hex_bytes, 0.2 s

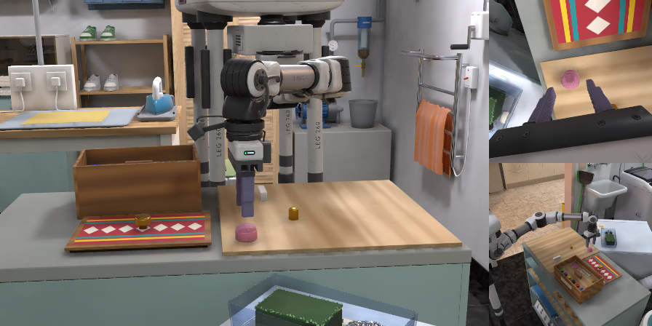R -5 317 1026, -1 100 1, -14 -1 99, 56. Base. Camera 390, 0 23 97, 100 2 0

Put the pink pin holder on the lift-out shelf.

8047FE80D8008008007E5800800800
